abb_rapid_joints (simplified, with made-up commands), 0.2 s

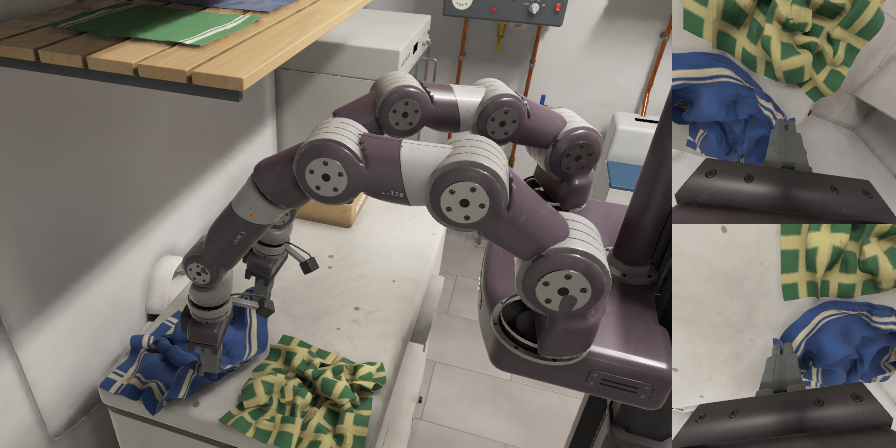R joints -27 66 5 67 -9 33 33, 558 45 85, 18 0 -98, -2 100 0, 3. L joints 5 53 23 67 -1 32 10, 562 237 84, 8 2 -100, -24 97 0, 2. Torso joints 829. Base. Camera 148 806 812, 27 -79 -54, -94 -34 2
T_ROB_R: MoveAbsJ [-27.1,65.8,5.3,67.3,-8.7,32.7,32.9], v10, fine, tool0;
T_ROB_R: g_MoveTo 2.5;
T_ROB_L: MoveAbsJ [5.1,53.1,22.8,66.6,-1.4,32.4,9.7], v10, fine, tool0;
T_ROB_L: g_MoveTo 2.3;
Set_torso [828.7];
Set_base [0.0,0.0,0.0];

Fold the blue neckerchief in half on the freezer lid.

T_ROB_R: MoveAbsJ [-26.7,65.2,5.4,67.8,-8.9,32.7,33.3], v40, fine, tool0;
T_ROB_R: g_MoveTo 1.1;
T_ROB_L: MoveAbsJ [5.0,52.9,22.6,66.6,-0.7,32.8,6.2], v20, fine, tool0;
T_ROB_L: g_MoveTo 0.0;
Set_base [0.0,-0.2,0.0];
